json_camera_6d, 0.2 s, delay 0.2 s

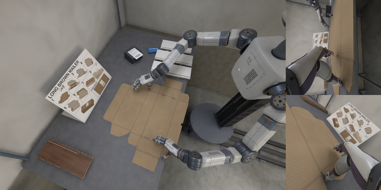R -5 -51 1138, -23 54 81, -94 8 -32, 96, tips 14 -12 123, 21 106 124, 4 107 125, -13 107 122, -28 104 102. L 107 331 918, -69 44 57, 32 90 -29, 96, tips 14 13 123, 21 -104 125, 4 -106 125, -13 -107 122, -28 -104 102. Base. Camera 982, 0 -50 -86
{"right": {"position": [-0.005, -0.051, 1.138], "rotation": [0.240, 0.839, -0.488, -0.943, 0.082, -0.324], "gripper": 0.096, "thumb": [0.014, -0.012, 0.123], "index": [0.021, 0.106, 0.124], "middle": [0.004, 0.107, 0.125], "ring": [-0.013, 0.107, 0.122], "little": [-0.028, 0.104, 0.102]}, "left": {"position": [0.107, 0.331, 0.918], "rotation": [0.643, 0.018, 0.766, 0.323, 0.900, -0.292], "gripper": 0.096, "thumb": [0.014, 0.013, 0.123], "index": [0.021, -0.104, 0.125], "middle": [0.004, -0.106, 0.125], "ring": [-0.013, -0.107, 0.122], "little": [-0.028, -0.104, 0.102]}, "base": [0.000, 0.000, 0.000]}

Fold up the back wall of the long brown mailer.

{"right": {"position": [-0.003, -0.056, 1.129], "rotation": [0.251, 0.836, -0.488, -0.940, 0.090, -0.329], "gripper": 0.096, "thumb": [0.019, -0.011, 0.123], "index": [0.021, 0.106, 0.124], "middle": [0.004, 0.107, 0.125], "ring": [-0.013, 0.107, 0.122], "little": [-0.028, 0.104, 0.102]}, "left": {"position": [0.115, 0.328, 0.907], "rotation": [0.638, 0.004, 0.770, 0.337, 0.898, -0.284], "gripper": 0.096, "thumb": [0.020, 0.010, 0.124], "index": [0.021, -0.106, 0.124], "middle": [0.004, -0.106, 0.125], "ring": [-0.013, -0.107, 0.122], "little": [-0.028, -0.104, 0.102]}, "base": [0.000, 0.000, 0.000]}
